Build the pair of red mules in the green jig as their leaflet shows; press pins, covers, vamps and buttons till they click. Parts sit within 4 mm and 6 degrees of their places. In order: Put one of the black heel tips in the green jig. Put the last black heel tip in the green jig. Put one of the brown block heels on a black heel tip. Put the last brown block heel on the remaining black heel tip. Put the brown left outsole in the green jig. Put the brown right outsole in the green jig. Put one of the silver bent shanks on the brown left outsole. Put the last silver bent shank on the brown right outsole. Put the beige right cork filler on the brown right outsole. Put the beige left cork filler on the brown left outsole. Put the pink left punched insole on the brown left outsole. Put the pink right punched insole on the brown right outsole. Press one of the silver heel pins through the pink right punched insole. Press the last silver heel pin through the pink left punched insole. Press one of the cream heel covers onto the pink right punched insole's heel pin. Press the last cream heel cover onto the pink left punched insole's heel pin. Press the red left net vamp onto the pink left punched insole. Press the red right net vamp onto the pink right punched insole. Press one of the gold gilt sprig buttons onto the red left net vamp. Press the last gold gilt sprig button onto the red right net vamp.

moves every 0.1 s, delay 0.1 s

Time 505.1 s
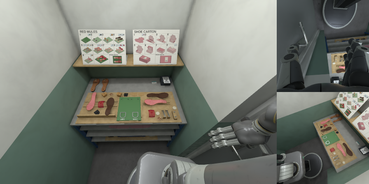C547 R622640294500600500401500515152t500408676i530590678m500590678r470590678e551521247

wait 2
B500500502
B500500504
B500500506
B500500508
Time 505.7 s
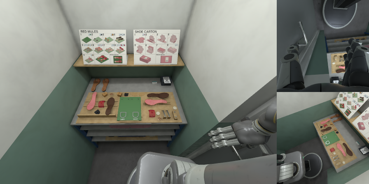C547 R622640294500600500401500515152t500408676i530590678m500590678r470590678e551521247

B500500510
B500500511
B500500512
B500500513
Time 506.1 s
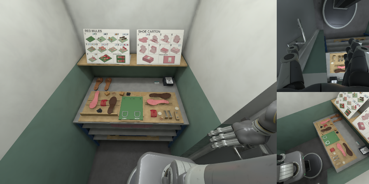C547 R622640294500600500401500515152t500408676i530590678m500590678r470590678e551521247

B500500515
B500500516
B500500516
B500500516
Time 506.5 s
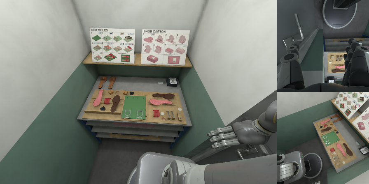C547 R622640294500600500401500515152t500408676i530590678m500590678r470590678e551521247

B500500517
B500500517
B500500517
B500500516
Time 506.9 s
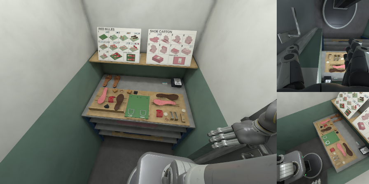C547 R622640294500600500401500515152t500408676i530590678m500590678r470590678e551521247

B500500516
B500500515
B500500514
B500500513
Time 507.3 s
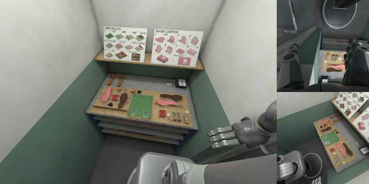C547 R622640294500600500401500515152t500408676i530590678m500590678r470590678e551521247

B500500512
B500500510
B500500509
B500500507
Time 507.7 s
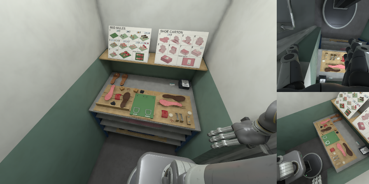C547 R622640294500600500401500515152t500408676i530590678m500590678r470590678e551521247

B500500505
B500500503
hold
B500500501
